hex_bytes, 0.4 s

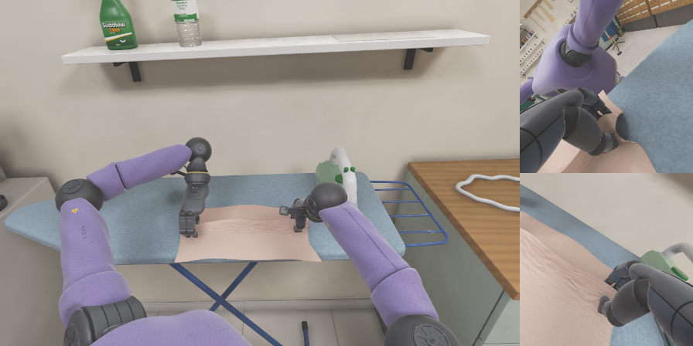R 71 524 593, -20 98 4, 4 -4 100, 14, tips 19 40 99, 26 69 106, 7 69 106. L -200 525 612, 1 100 0, 6 0 100, 24, tips 16 -24 106, 26 -64 106, 7 -64 106. Camera 1420, -2 51 86, 100 5 0

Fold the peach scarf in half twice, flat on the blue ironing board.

7FC7F97FD800800801FFF7F785A7FE80077C7C68007617DF7FF7F6800800800801FFF81474C7958008F37A880091A7C2
